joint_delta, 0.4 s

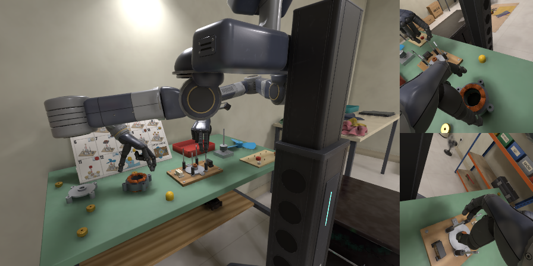R joints 24 94 -100 104 128 -58 -64, 288 28 118, -6 3 -100, -64 77 6, 39, tips 15 20 124, 24 76 126, 6 73 125, -10 41 60, -22 41 53. L joints 60 83 -98 80 118 -105 -95, 357 306 79, -26 17 -95, 56 83 0, 96, tips 15 12 123, 24 -106 124, 6 -106 126, -10 -40 66, -21 -39 59. Torso joints 531. Base. Camera -312 503 388, 78 -58 -26, -60 -80 -2

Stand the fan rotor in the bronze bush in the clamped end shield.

R628575559500578429546521t500489500i500509500m500512500r500500503l501498505 L500503503501503498502500t500500501i500500500m500500500l500499499 T496 B500500500
